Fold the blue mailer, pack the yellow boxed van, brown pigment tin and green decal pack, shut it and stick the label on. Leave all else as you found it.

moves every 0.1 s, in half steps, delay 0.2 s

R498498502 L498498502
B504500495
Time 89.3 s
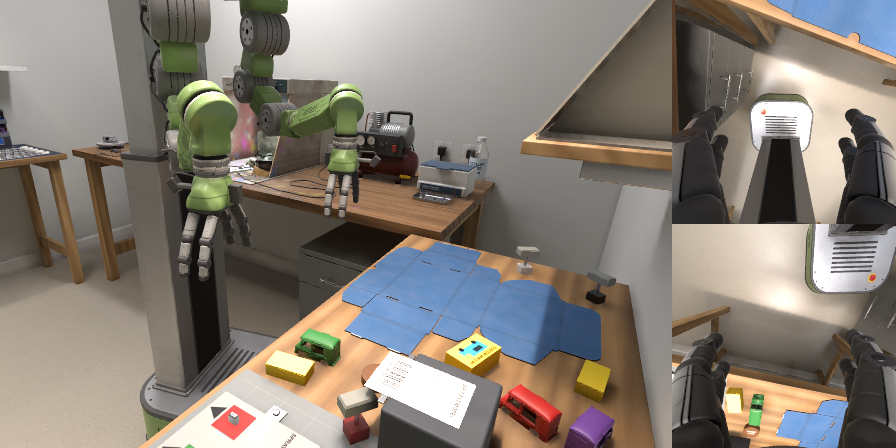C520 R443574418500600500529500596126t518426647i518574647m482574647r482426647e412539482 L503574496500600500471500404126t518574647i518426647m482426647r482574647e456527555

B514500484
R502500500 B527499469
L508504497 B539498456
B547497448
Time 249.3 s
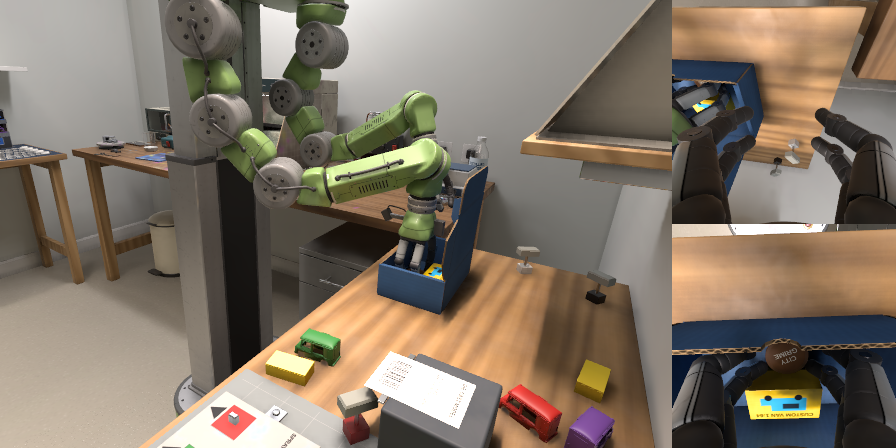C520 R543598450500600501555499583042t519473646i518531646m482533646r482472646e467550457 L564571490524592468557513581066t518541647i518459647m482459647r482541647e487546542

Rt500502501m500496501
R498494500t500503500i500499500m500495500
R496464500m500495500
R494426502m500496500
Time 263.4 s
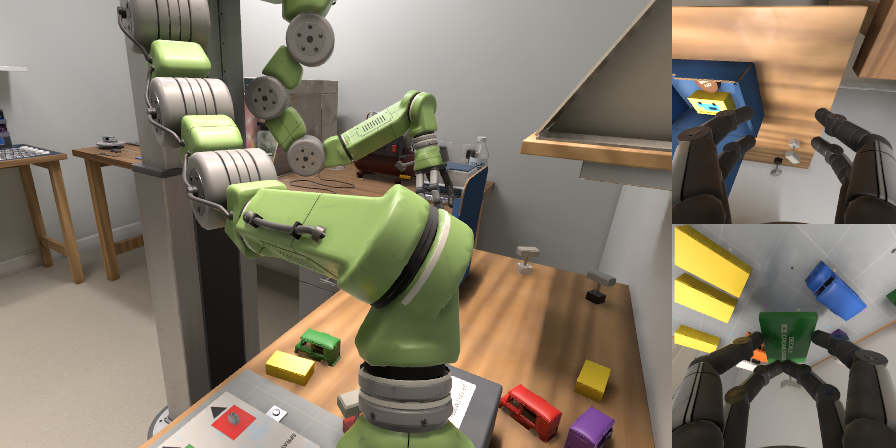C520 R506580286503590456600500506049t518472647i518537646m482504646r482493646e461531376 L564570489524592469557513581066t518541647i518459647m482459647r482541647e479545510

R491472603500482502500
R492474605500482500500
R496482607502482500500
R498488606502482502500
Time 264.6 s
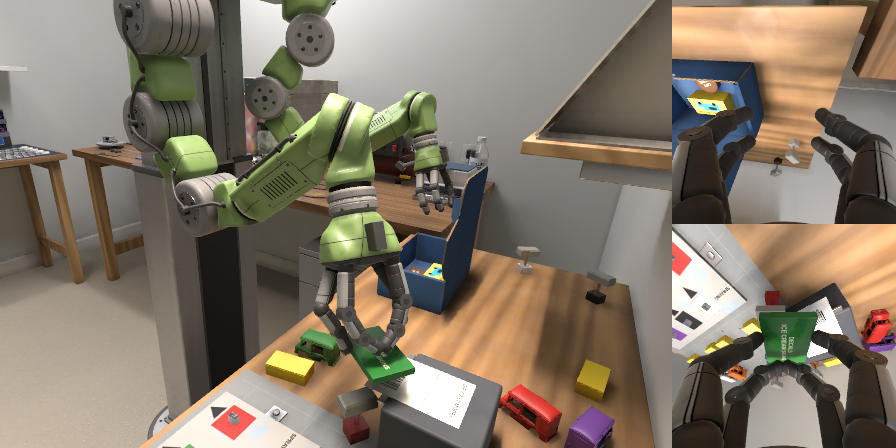C520 R507569352518590459591501542049t518472647i518537646m482504646r482493646e442550416 L564571489524592468557513581066t518541647i518459647m482459647r482541647e479545510

Rt500508498i500488498m500489495r500510496
Rt500505499i500493499m500493497r500506498
Rt500504499i500494499m500494497r500505498
hold
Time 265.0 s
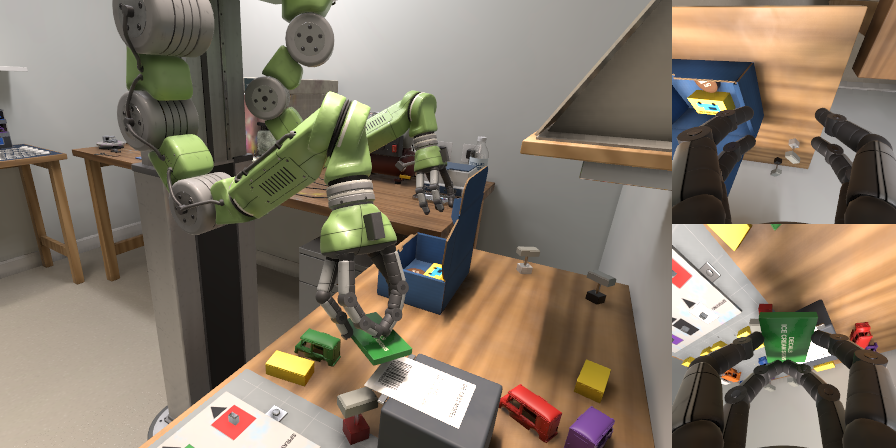C520 R508569357519590461590500544049t518472647i518537646m482504646r482492646e440550419 L564571489524592468557513581066t518541647i518459647m482459647r482541647e479545510

Rt500504499
L498498498 B499501500
L497500492 B499503500
L495500490 B498505500
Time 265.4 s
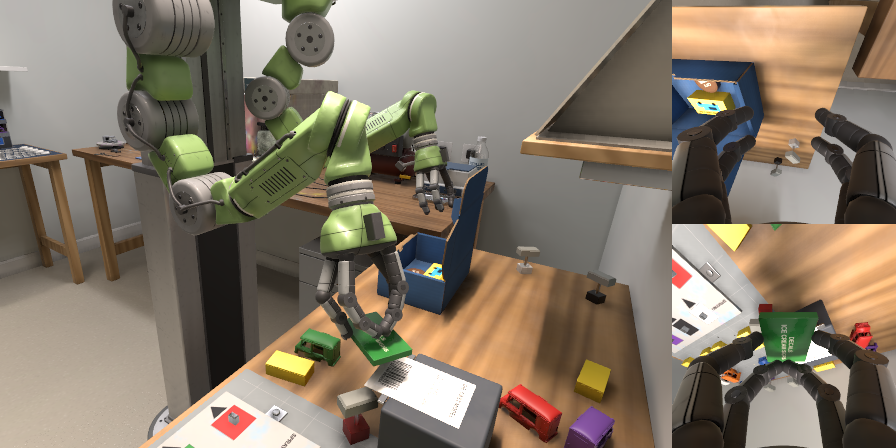C520 R508569357519590461590500544051t518471647i518538646m482504646r482492646e440550419 L564570489524592468557513581066t518541647i518459647m482459647r482541647e479545510

L497498490 B498507500
L497498486 B497508500
L495500482 B496509500
L495500480 B496510500
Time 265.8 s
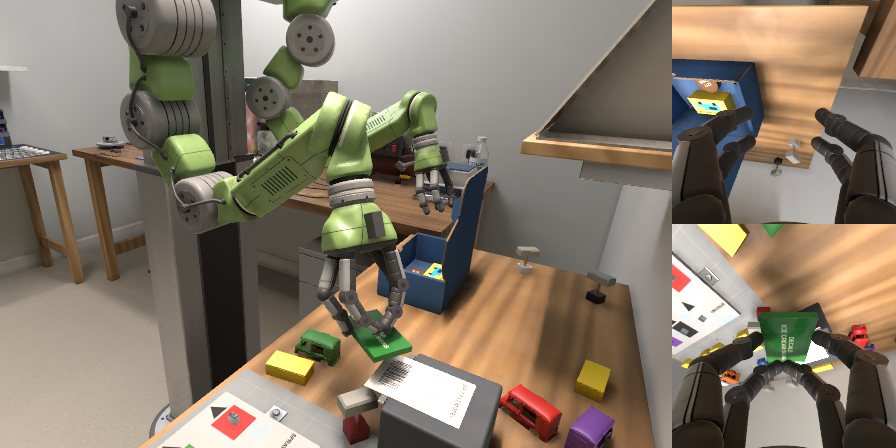C520 R508569359519590461590500544051t518471647i518538646m482504646r482492646e440550421 L564570489524592469557513581066t518541647i518459647m482459647r482541647e479545512

L494498478 B496511500
L494498476 B495512500
L494500472 B494513500
L492500473 B494514500
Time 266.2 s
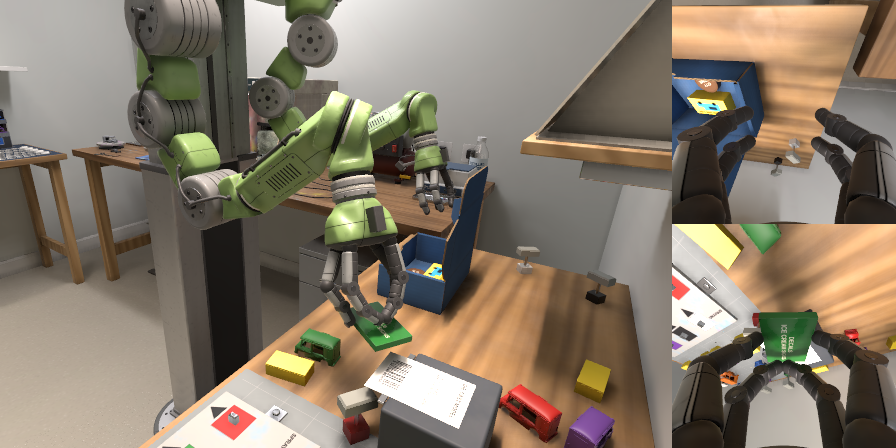C520 R509569364519590461590500544051t518471647i518538646m482504646r482492646e441550425 L564570489524592469557513581066t518541647i518459647m482459647r482541647e480546517

L492498473 B494515500
L494498470 B494515500
L494500468 B494515500
L494500468 B494515501
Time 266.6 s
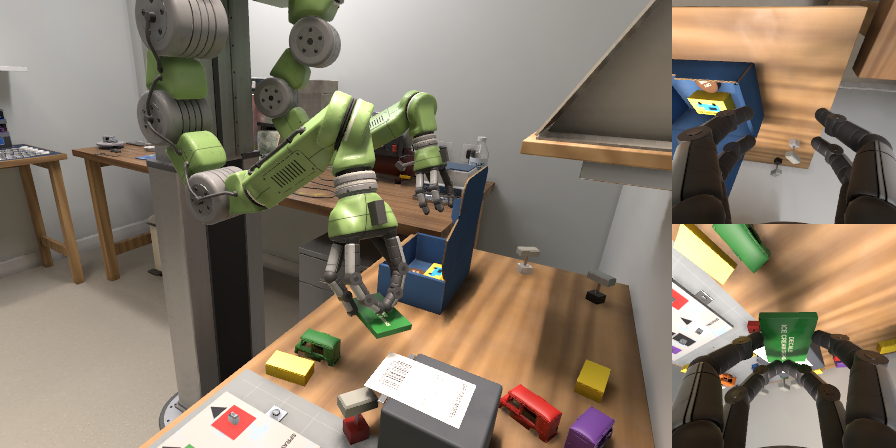C520 R510569371519590461590500544051t518471647i518538646m482504646r482492646e442550432 L564570489524592469557513581066t518541647i518459647m482459647r482541647e481546524

L492498471 B494515501
L492498471 B494514500
R498498502 L492498471 B495514500
L494498472 B495513500
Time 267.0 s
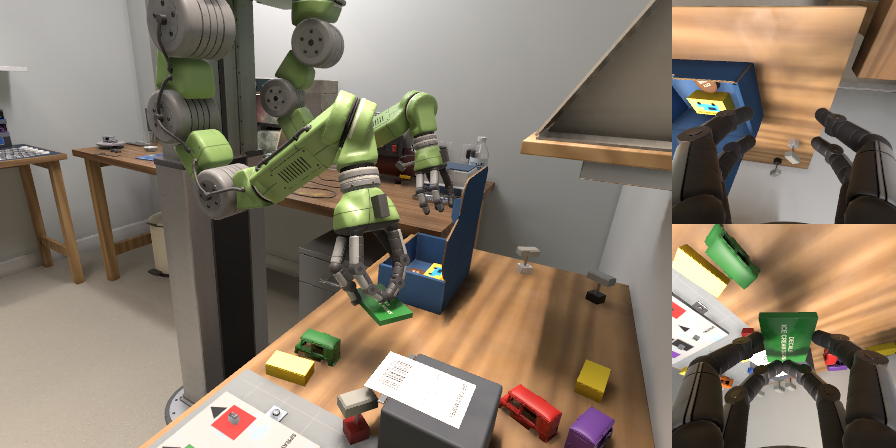C520 R512569378519590461590500544051t518471647i518538646m482504646r482492646e444550439 L564571489524592469557513581066t518541647i518459647m482459647r482541647e483547531

L494498474 B495513500
L494500476 B495512500
L494498478 B496511500
L495498482 B496509500
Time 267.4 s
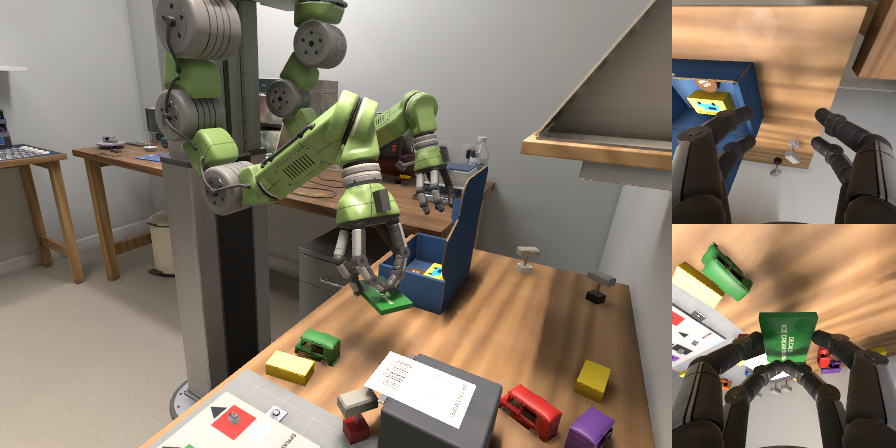C520 R513569384519590461590500544051t518471647i518538646m482504646r482492646e445550445 L564571489524592469557513581066t518541647i518459647m482459647r482541647e486547536

L495500484 B497508500
L495500486 B497507500
L495498488 B498505500
L495498492 B498503500
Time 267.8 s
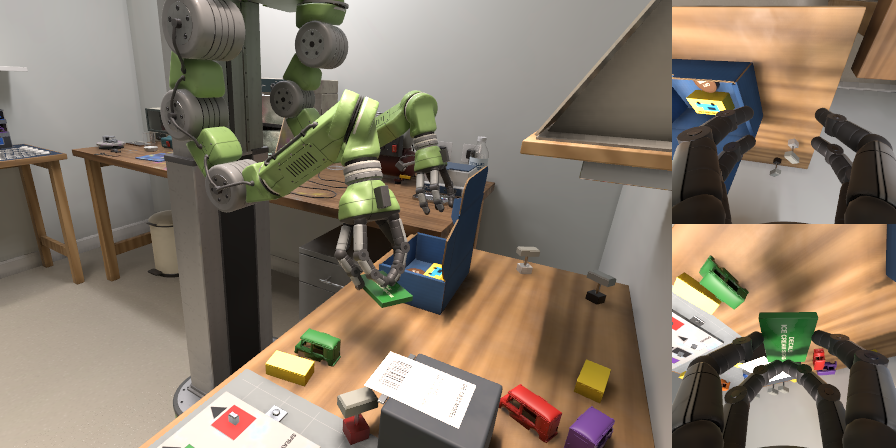C520 R514569388519590461590500544051t518471647i518538646m482504646r482492646e446550450 L564571490524592469557513581066t518541647i518459647m482459647r482541647e488547540

L498498496 B499502500
hold
hold
R515502537500488500500
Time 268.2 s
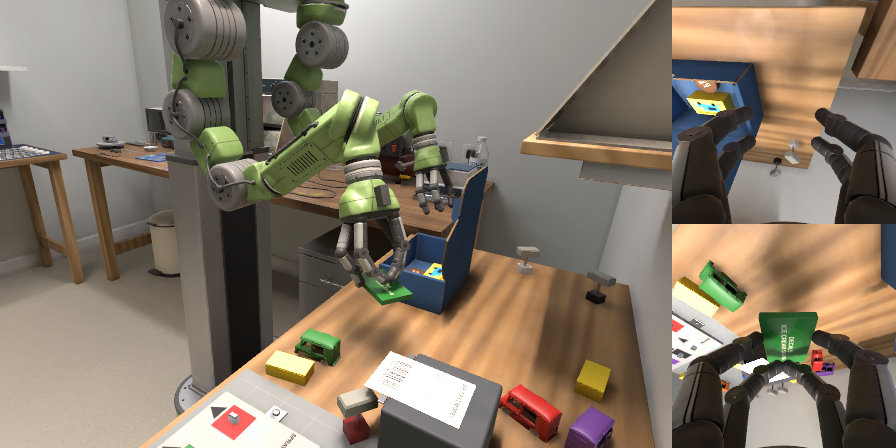C520 R514569390519590461590500544051t518471647i518538646m482504646r482492646e446550451 L564571490524592469557513581066t518541647i518459647m482459647r482541647e488548542

R531504572500474500500
R538504585500470500500
R538504587500470498500t500505499i500492499m500493497r500507497
R538506583500470498500t500506499i500490499m500491496r500508497
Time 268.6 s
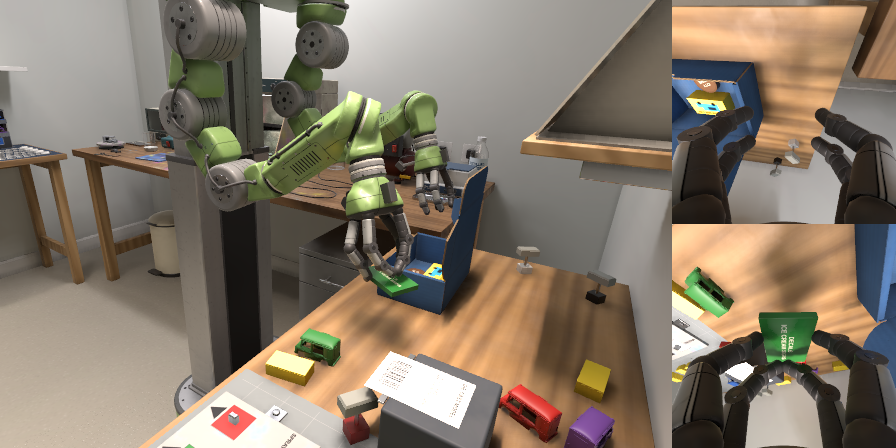C520 R519570400523590463583501555051t518471647i518538646m482504646r482492646e445551453 L564571489524592469557513581066t518541647i518459647m482459647r482541647e488548542

R540506579502470500500t500507498i500489498m500490495r500510496
R544506575502474500500t500508498i500488498m500489495r500511495
R545506571502478498500t500509498i500486498m500487494r500512495
R547506567500484498500t500510498
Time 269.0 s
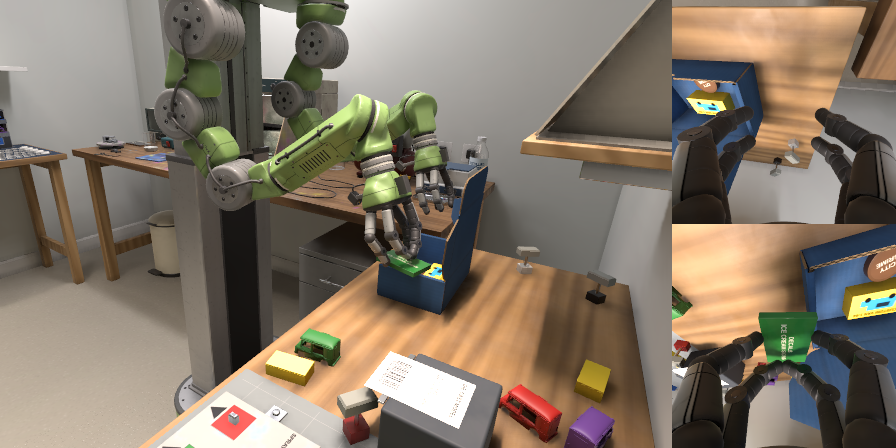C520 R529571418531590469569501572050t518471647i518537646m482504646r482492646e444551456 L564571490524592468557513581066t518541647i518459647m482459647r482541647e488548542

R548508561500488500500
R550510559502490500500t500508498i500488498m500489495r500510495
R552508554502492498500t500508498i500487498m500488494r500512495
R552508554500492498500t500509497i500486497m500487493r500512494
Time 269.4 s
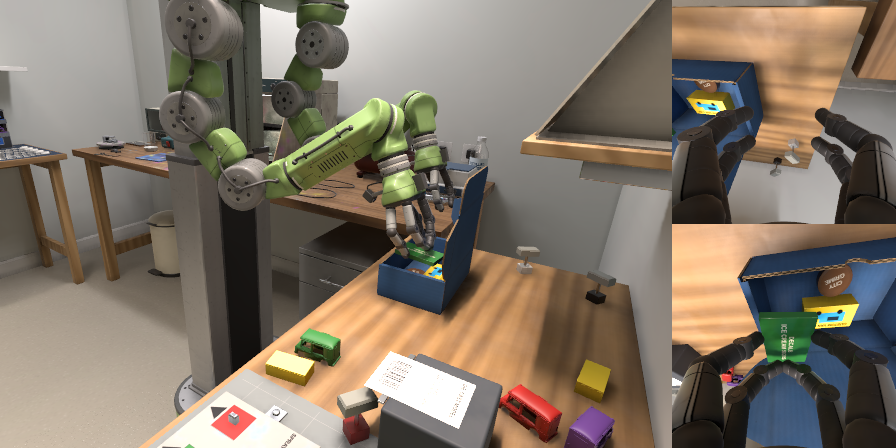C520 R540573432534590473561501579049t518472647i518537646m482504646r482492646e450551458 L564571490524592469557513581066t518541647i518459647m482459647r482541647e488548542

R548508551500492500500
R528504532502494500500i500486498
hold
R498498500t500508499i500489499m500489495r500510496
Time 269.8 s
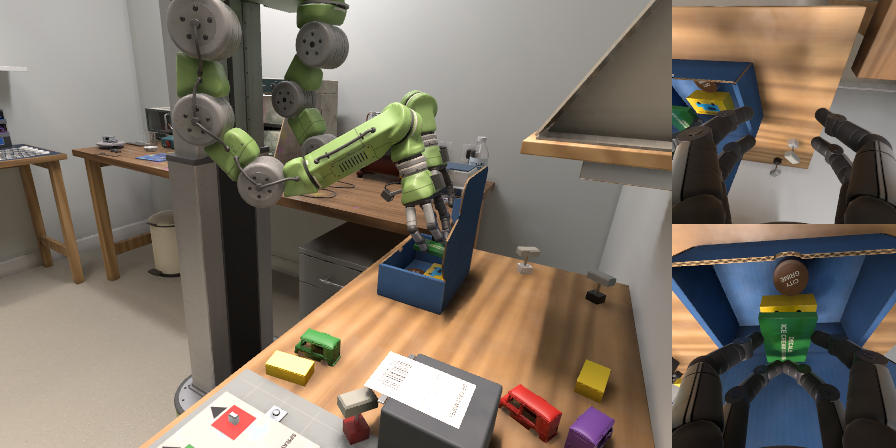C520 R552575443536590475556501583049t518472646i518537646m482504646r482493646e458550460 L564571490524592469557513581066t518541647i518459647m482459647r482541647e488548542

Rt500504499i500493499m500493497r500506497
Rt500503499i500494499m500495497r500505498
hold
R498512502
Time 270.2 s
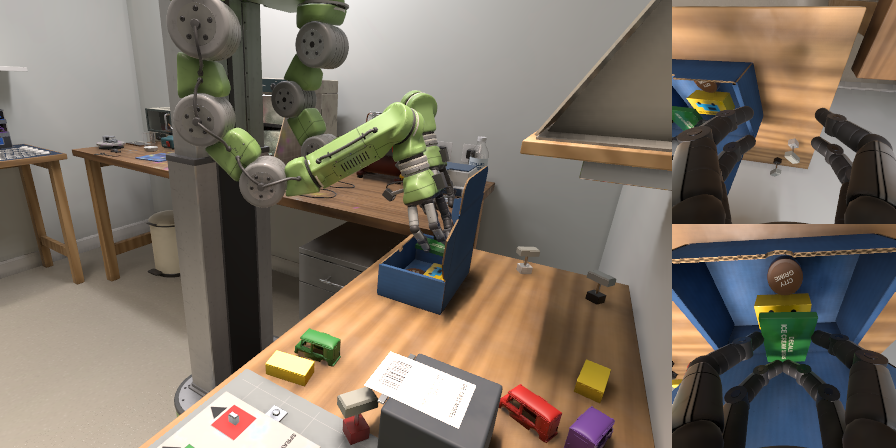C520 R552575443536590476556500583050t518471647i518537646m482504646r482492646e459550460 L564571490524592468557513581066t518541647i518459647m482459647r482541647e488548542

R498536502500498500500t500505499m500494498
R496548502
R496546502500498498500
R496538504
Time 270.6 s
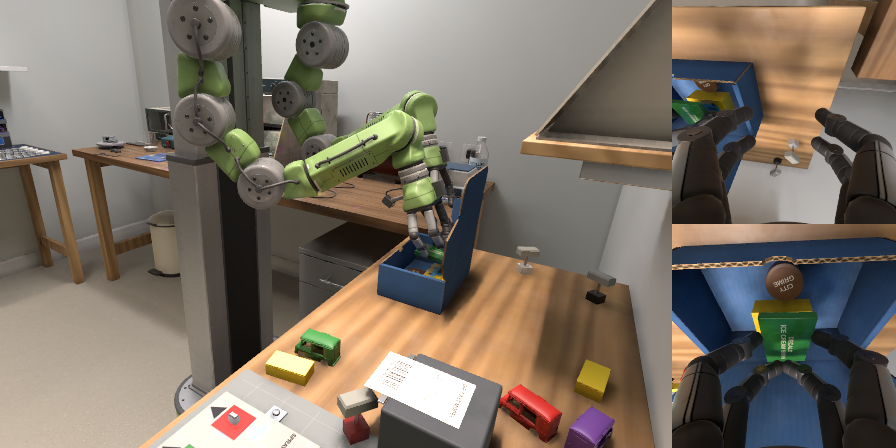C520 R552581444536590476555500583051t518471646i518537646m482504646r482492646e458551460 L564571490524592468557513581066t518541647i518459647m482459647r482541647e488548542

R498526502
R498514500500498500500
hold
Rm500493497r500506498
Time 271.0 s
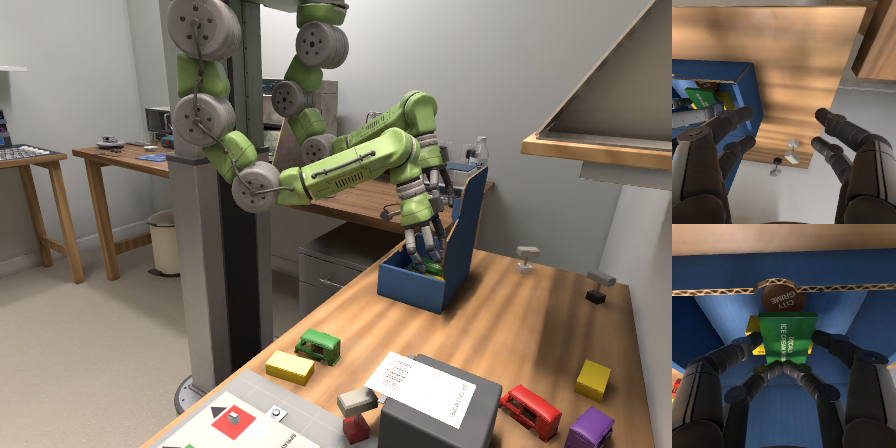C520 R552588444537590476554500584051t518471646i518537646m482504647r482492646e455553460 L564571490524592468557513581066t518541647i518459647m482459647r482541647e488548542

R498502500t500506499i500491499m500492496r500508497
Rt500507499i500490499m500491496r500509497
Rt500503499i500495499m500495498r500505498
Rt500499500i500501500m500500501r500499500
Rm500501500
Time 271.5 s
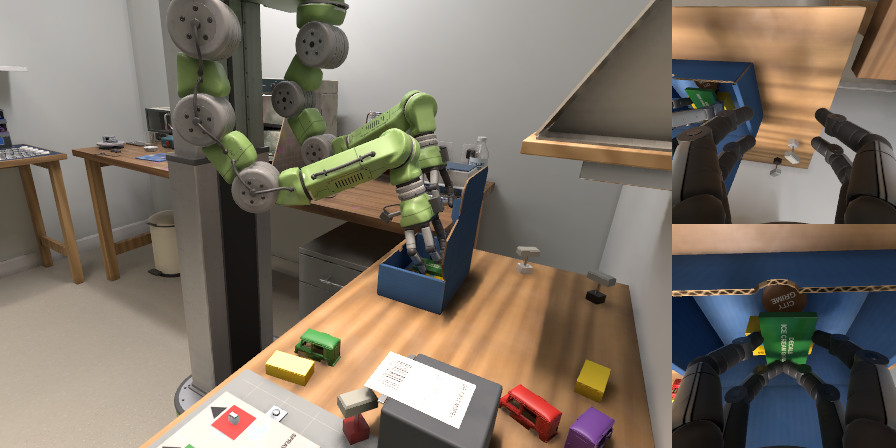C520 R552588444537590477554500584050t518471646i518537646m482504646r482492646e455553460 L564571490524592468557513581066t518541647i518459647m482459647r482541647e488548542

Rt500498500i500502500m500502499r500498499
Rt500497500i500502500m500502499r500498499
Rt500496500i500503500m500503500r500497500
Rt500490500i500508500m500513500r500487500
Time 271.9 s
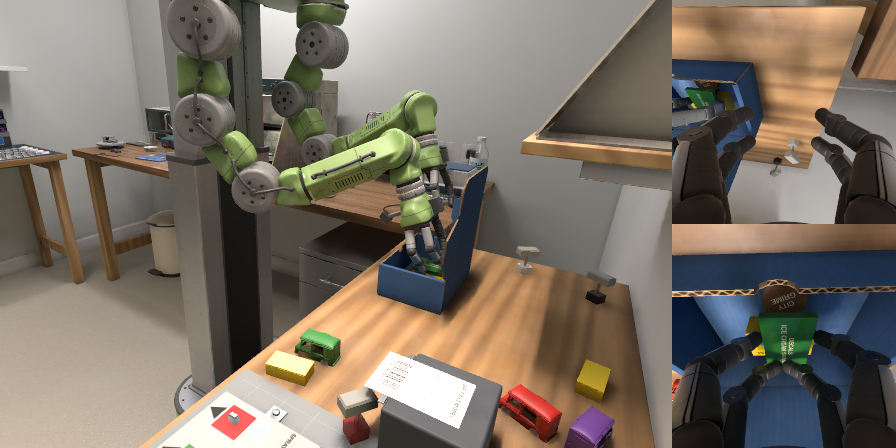C520 R552588444537590477554500584054t518470646i518540646m482506646r482490646e455553460 L564571490524592468557513581066t518541647i518459647m482459647r482541647e488548542

Rt500482500i500513500m500523500r500477500
Rt500479500i500513501m500529500r500472501
Rt500482499i500507500m500525500
Rt500498500i500501500r500489500
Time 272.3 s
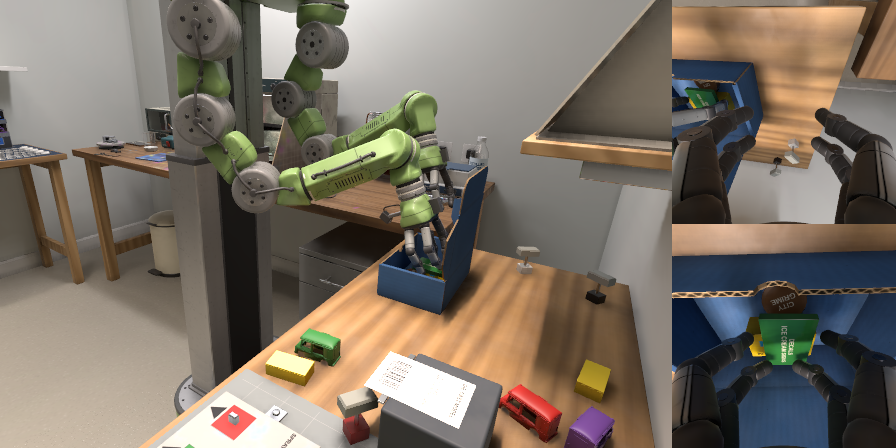C520 R552589444537590477554500584078t518456646i518549646m482522647r482474646e455553460 L564571490524592468557513581066t518541647i518459647m482459647r482541647e488548542

Rt500507501i500498500
Rt500510501i500497500
Rt500508500i500496500
Rt500505500i500495500
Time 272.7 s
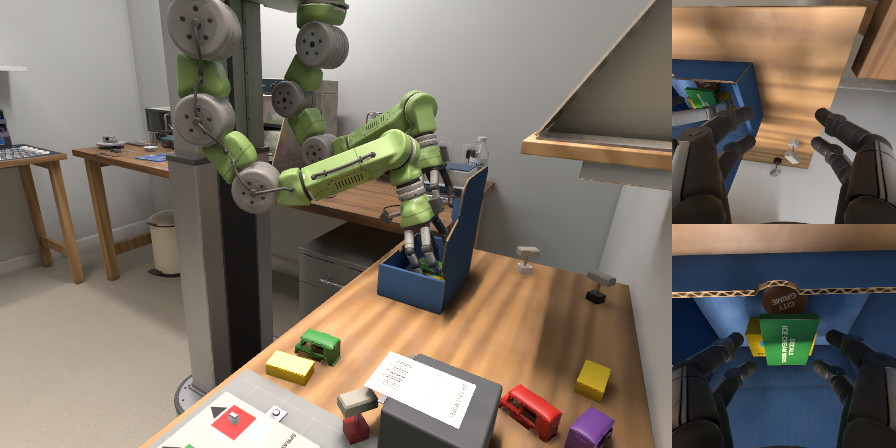C520 R552589444537590477554500584086t518451647i518553647m482541646r482459647e455553460 L564571490524592468557513581066t518541647i518459647m482459647r482541647e488548542

Rt500503500i500495500
Ri500495500
Ri500495500
Ri500495500
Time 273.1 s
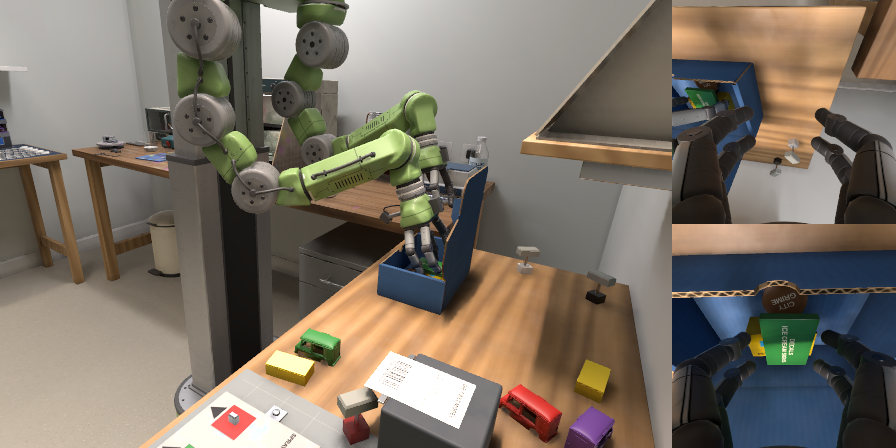C520 R552589444537590477554500584074t518457647i518547646m482542646r482458647e455553460 L564571490524592468557513581066t518541647i518459647m482459647r482541647e488548542

Ri500497500
hold
hold
R494460502 Lt500494500i500506500m500506500r500494500
R488426499500498500500 Lt500489500i500511500m500511500r500489500
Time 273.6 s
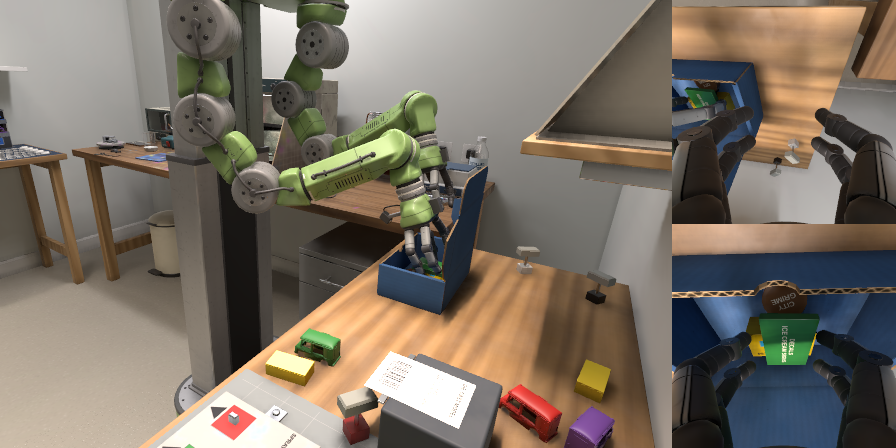C520 R552589444537590477554500584069t518457647i518543646m482542646r482458647e455553460 L564571490524592468557513581066t518541647i518459647m482459647r482541647e488548542

R476434472504480504500 Lt500493499i500510499m500511499r500489499
R462458443508462505500 Lt500499500i500501500m500501500r500499500
R455468429510456505500 Lt500498500i500502500m500502500r500498500
R455470429510454505500 Lt500490498i500514497m500513497r500487497
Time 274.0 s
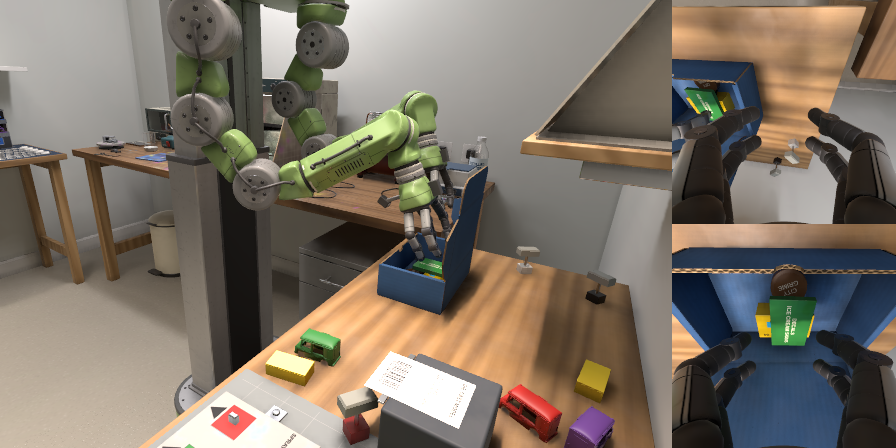C520 R550578442537591480548499588069t518458647i518542646m482542646r482458647e455551459 L564571490524592468557513581048t518532647i518468647m482468647r482532646e488548542

R457470431509452507500 Lt500498500i500502500m500502500r500498500
R457470431509452507500 L498500496502500502500t500495499i500507499m500507499r500494499
R457470431509454507500 L490508479507500512500t500503501i500494501m500495501r500505501
R461472431509454507500 L481514457514502523500i500496501m500496501r500504501
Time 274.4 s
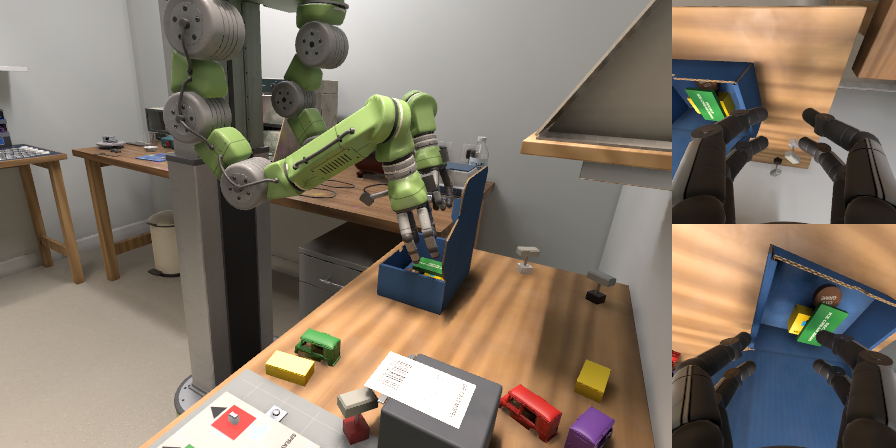C520 R540571427537593501515493599069t518458647i518542646m482542646r482458647e453549452 L564571490524592468557513581035t518527645i518476645m482475645r482525645e488548542

R479472425509456507500 L478516447518502529500t500503501
R503472424506462506500 L478516445518500529500
R537476435504476504500 L476516446516500529500t500501500
R559482452500490502500 L476514452514502527500
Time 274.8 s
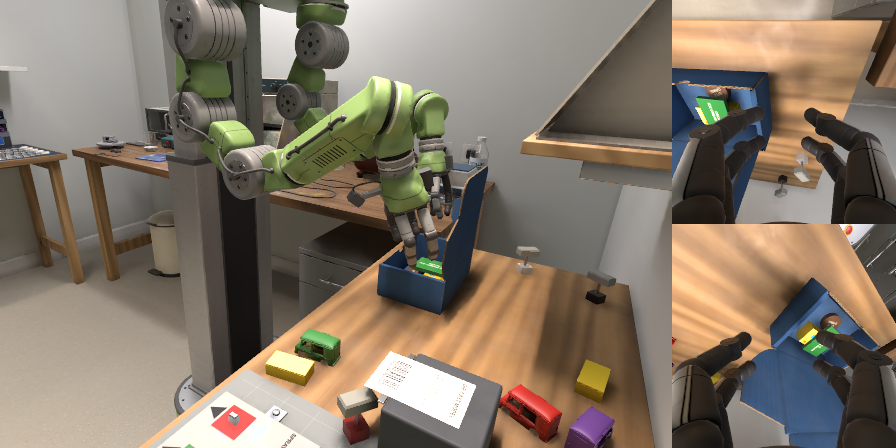C520 R532565412529594520482485597069t518458647i518542646m482542646r482458647e458540441 L561573482510597477556513582042t518529646i518471647m482471646r482529646e497544536

R542490475 L486508473509502515500
R516496495498500498500
hold
hold
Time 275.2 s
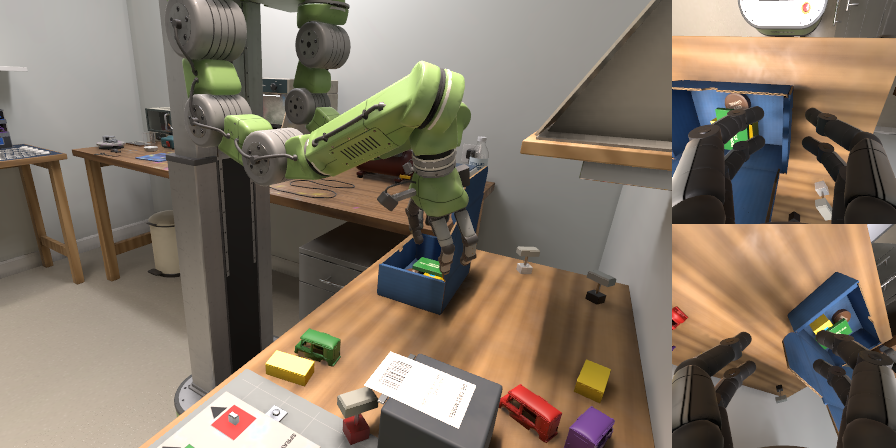C520 R541561400525594525471482594069t518458647i518542646m482542646r482458647e469531431 L556577472493599489554514583044t518530647i518471647m482470647r482530646e505539528

hold
hold
L502500500
R500502502 L502500502
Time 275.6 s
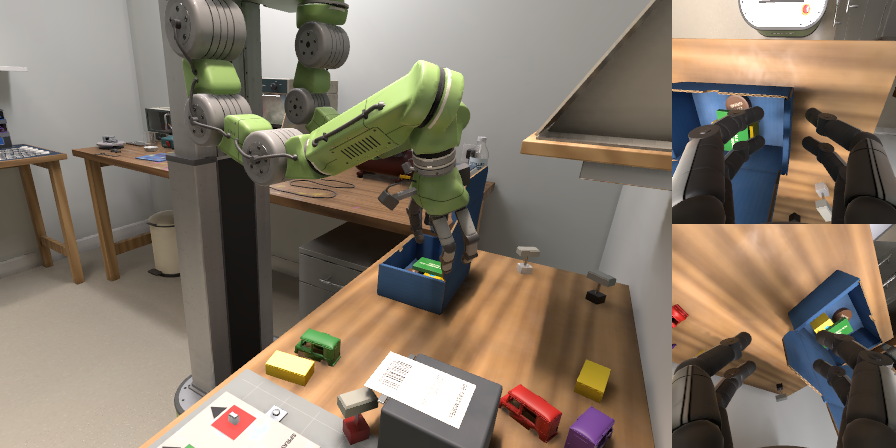C520 R541561401526593525471483594069t518458647i518542646m482542646r482458647e469531431 L555577473493599488554514583044t518530647i518471647m482470647r482530646e505539528

hold
hold
hold
hold
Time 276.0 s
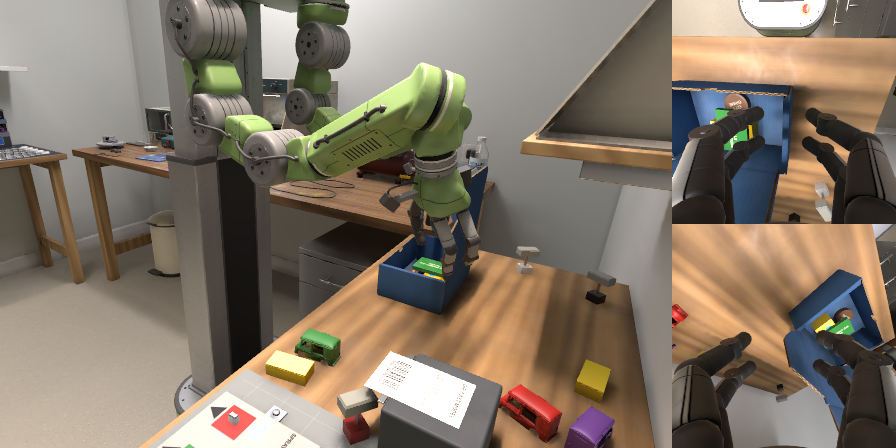C520 R541562401525593525471483594069t518458647i518542646m482542646r482458647e469531431 L556577473493599488554514583044t518530647i518471647m482470647r482530646e505539528

R498498498t500502500i500496500m500497500r500503500 L500518498
R496496496t500506499i500491499m500491499r500509499 L500538498
R496496496498502500500t500501500i500499500m500499500r500501500 L500544498
Rm500502500r500497500 L502542498
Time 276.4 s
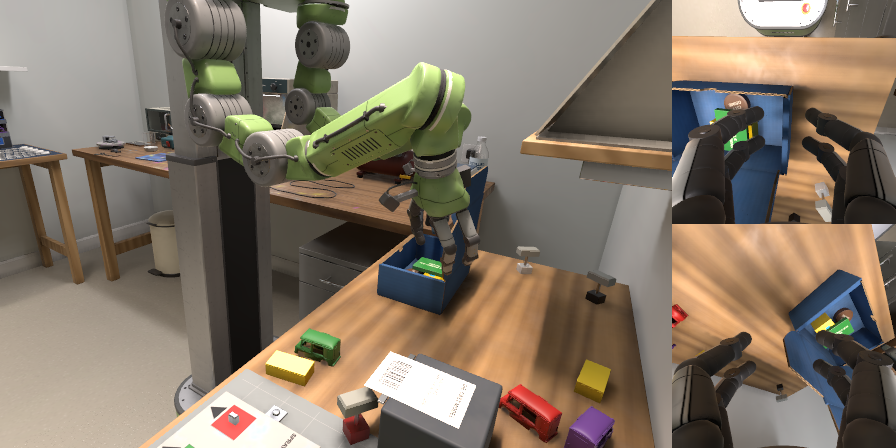C520 R541562401526594525471483594068t518458647i518542646m482541646r482459647e469531431 L556578472493599488554514583044t518530646i518471647m482470647r482530646e505540528

R498498502500500500500 L500542498
Rr500498500 L500538498
L500522500
hold
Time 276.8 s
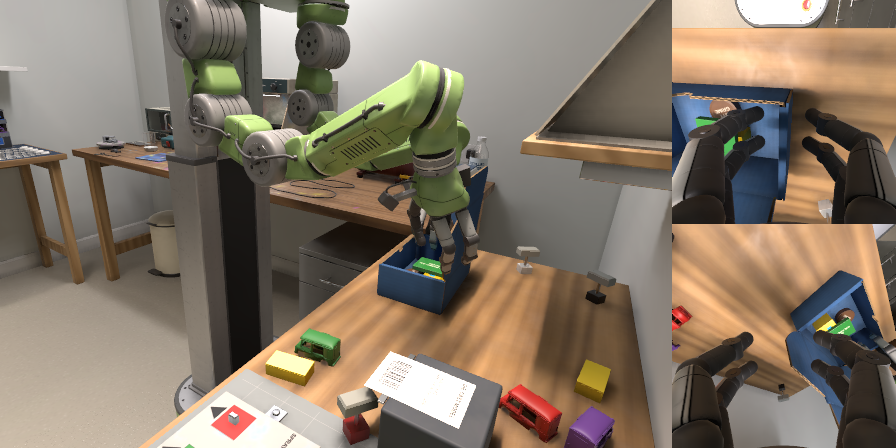C520 R541561400526594524472484595064t518460647i518540646m482540646r482460646e469531431 L557588472493599489554514583044t518530646i518471647m482470647r482530646e504545528

hold
hold
L498500500
R498498502
R496496502
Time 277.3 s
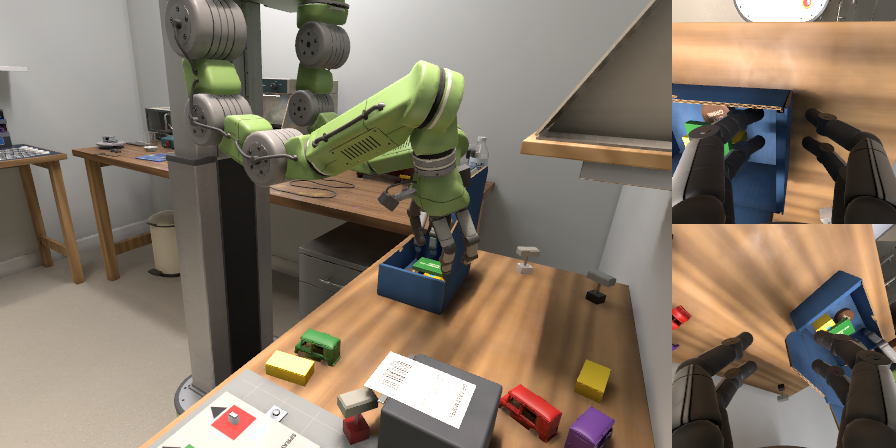C520 R541561400526594524472483595065t518459647i518540646m482540646r482459646e469531431 L557591471493599488554514583044t518530646i518471647m482470647r482530646e504546528

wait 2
R498498502
hold
Lt500495500i500505500m500505500r500495500
hold
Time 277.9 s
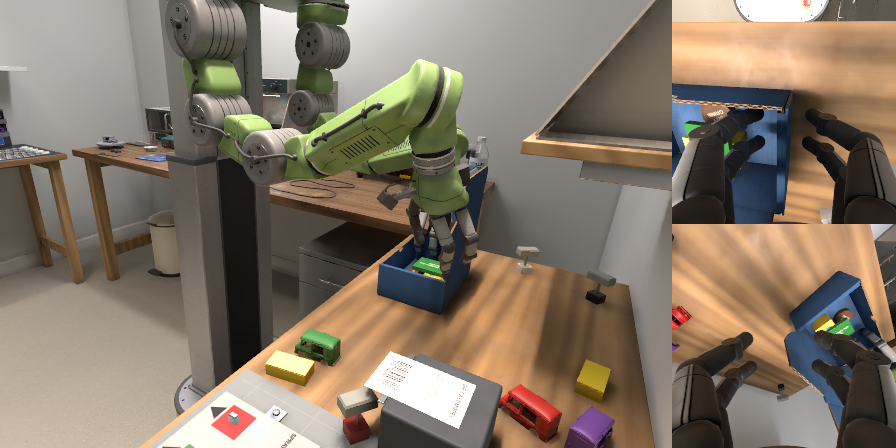C520 R540561400526594524472483595065t518459647i518540646m482540646r482459646e469531431 L557591471493599488554514583044t518530646i518471647m482470647r482530646e504546528

Lt500495500i500505500m500505500r500495500
Lt500495500i500505500m500505500r500495500
Lt500495500i500505500m500505500r500495500
Lt500495500i500505500m500505500r500495500
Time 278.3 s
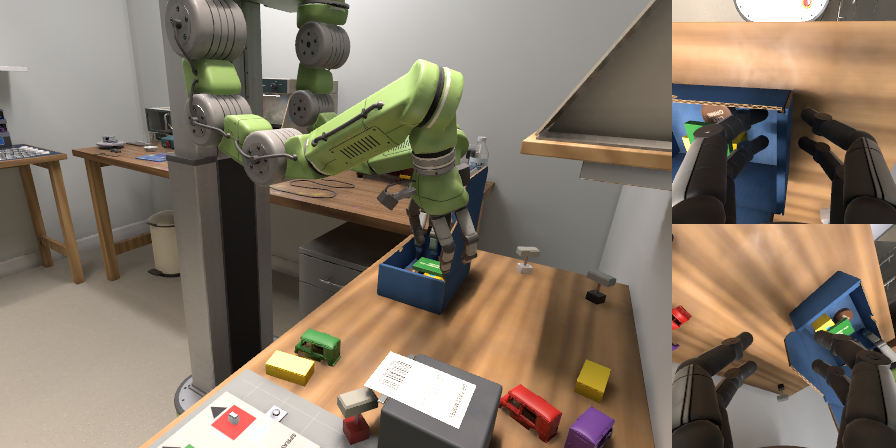C520 R540561400526594524472483595065t518459647i518540646m482540646r482459646e469531431 L557591471493599488554514583033t518525646i518476647m482475647r482525646e504546528

Lt500495500i500505500m500505500r500495500
Lt500495500i500505500m500505500r500495500
Lt500495500i500505500m500505500r500495500
Lt500495500i500505500m500505500r500495500
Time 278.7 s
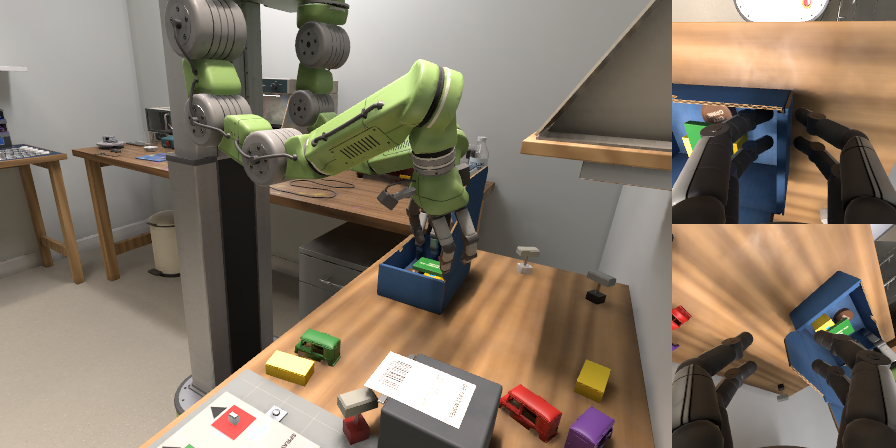C520 R540561400526594524472483595065t518459647i518540646m482540646r482459646e469531431 L557591471493599488554514583020t518518646i518481647m482481647r482519646e504546528

Lt500495500i500505500m500505500r500495500
Lt500501500i500505500m500505500r500495500
Lt500502500i500505500m500505500r500495500
Li500501500m500505500r500499500
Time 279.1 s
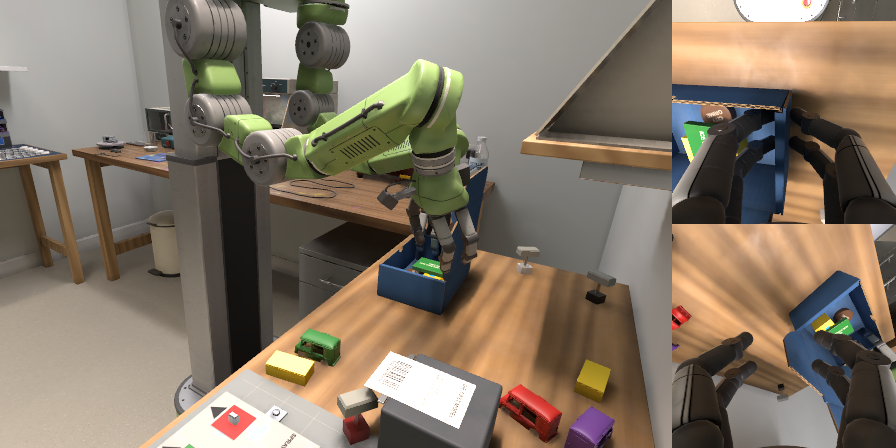C520 R540561400526594524472483595065t518459647i518540646m482540646r482459646e469531431 L557591471493599488554514583009t518512647i518487647m482487647r482513647e504546528

Lt500489496i500513494m500513494r500487494
Lt500479491i500527485m500526485r500473485
Lt500473484i500537474m500536474r500462474
Lt500475485i500536475r500463475
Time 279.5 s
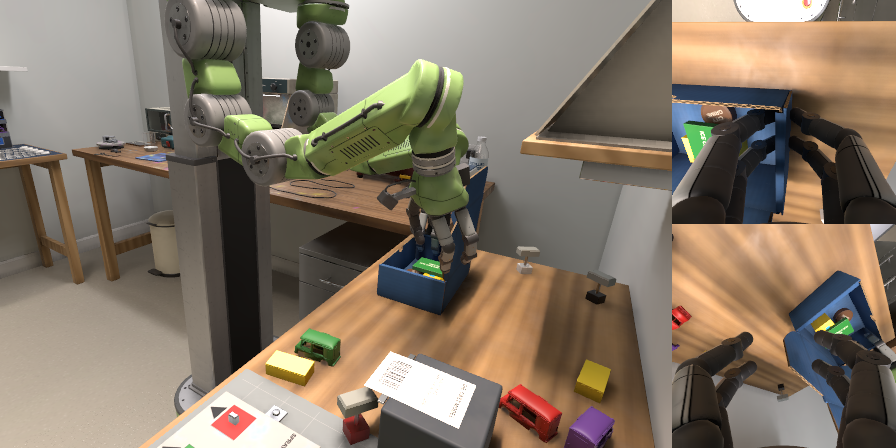C520 R540561400526594524472483595065t518459647i518540646m482540646r482459646e469531431 L557591471493599488554514583005t518511646i518490646m482491647r482511646e504546528

Lt500476486r500464477
Li500536476m500535476
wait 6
L496496502
L496494502
hold
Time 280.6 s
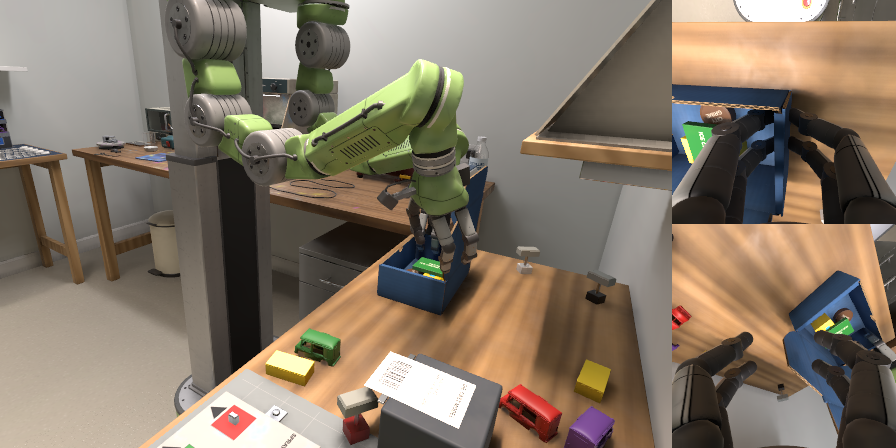C520 R540561400526594524472483595065t518459647i518540646m482540646r482459646e469531431 L557591471493599489554514583003t518510645i518491646m482491646r482510646e504546528

L498498502
hold
R500498504
R514502529
R532508558
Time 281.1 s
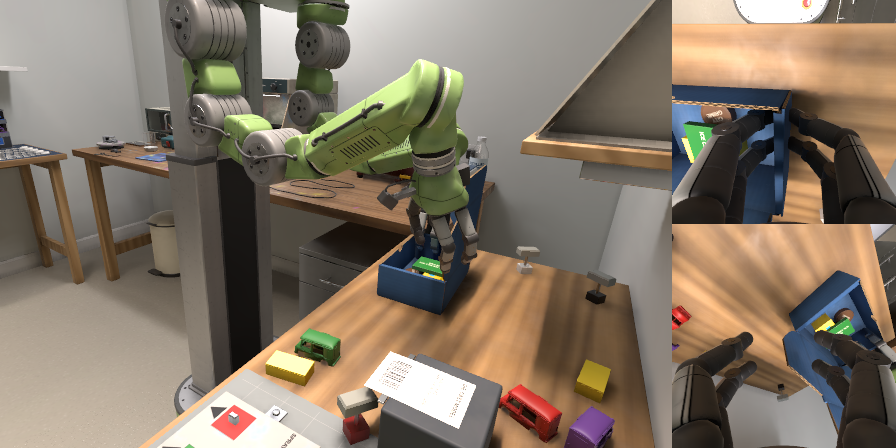C520 R540561400526594524472483595065t518459647i518540646m482540646r482459646e469531431 L556591471493599489554514583003t518510645i518491646m482491646r482510646e504546528

R537508566502508502500
R530504556504518506500
R517500535507528508500
R501498518509538509500
